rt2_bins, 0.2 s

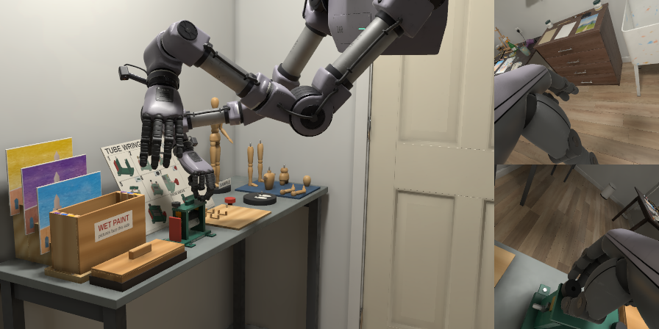R 358 -426 126, 0 0 -100, -57 82 0, 22, tips 15 25 124, 22 63 125, 5 62 125, -11 40 66, -27 37 60. L 597 198 373, 12 -2 -99, -13 -99 0, 96, tips 15 12 123, 26 -105 124, 5 -106 125, -16 -106 122, -40 -102 103. Base. Camera 760 1426 601, -28 -94 -20, -96 28 0

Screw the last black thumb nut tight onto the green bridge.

0 128 128 128 128 128 128 239 128 136 126 128 122 127 128 128 127 128 128 127 128 128 127 128 128 128 128 128 128 0 128 128 128 128 128 128 128 128 128 128 128 128 128 128 128 128 128 128
